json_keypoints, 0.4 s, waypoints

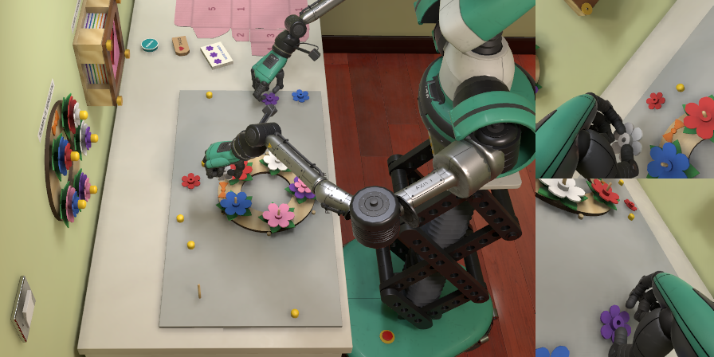R 461 -332 27, 1 0 -100, 76 65 1, 16, tips 17 25 107, 17 68 108, 6 43 74, -10 41 66, -21 39 59. L 579 68 149, 0 1 -100, -94 34 1, 7, tips 17 -30 107, 18 -61 108, 6 -43 71, -10 -41 63, -21 -39 57. Base. Camera 521 1194 1491, -3 -64 -77, -100 1 2
{"right": {"points": [459.5, -332.4, 146.5, 447.6, -343.9, 26.3, 474.6, -320.4, 26.8], "thumb": [17.3, 24.9, 106.8], "index": [17.0, 68.3, 107.9], "middle": [5.8, 43.2, 73.7], "ring": [-9.7, 40.8, 65.6], "little": [-21.5, 39.2, 59.2]}, "left": {"points": [579.6, 67.6, 268.5, 566.7, 72.8, 148.6, 591.6, 63.6, 148.4], "thumb": [17.4, -30.5, 106.5], "index": [18.0, -60.6, 108.0], "middle": [6.3, -43.3, 70.9], "ring": [-9.8, -41.0, 63.1], "little": [-21.5, -39.4, 57.1]}, "base": [0.0, 0.0, 0.000]}

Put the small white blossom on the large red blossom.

{"right": {"points": [459.6, -332.5, 146.6, 447.7, -343.9, 26.4, 474.8, -320.5, 26.8], "thumb": [16.9, 25.4, 106.3], "index": [17.0, 68.6, 107.8], "middle": [5.7, 43.2, 73.8], "ring": [-9.7, 40.8, 65.7], "little": [-21.1, 39.3, 58.8]}, "left": {"points": [554.6, -31.3, 218.5, 542.6, -24.8, 98.5, 565.8, -37.7, 98.4], "thumb": [17.3, -30.7, 106.0], "index": [18.0, -59.6, 107.3], "middle": [6.3, -43.4, 71.5], "ring": [-9.8, -41.0, 63.4], "little": [-21.0, -39.3, 57.5]}, "base": [0.0, -0.1, 0.000]}
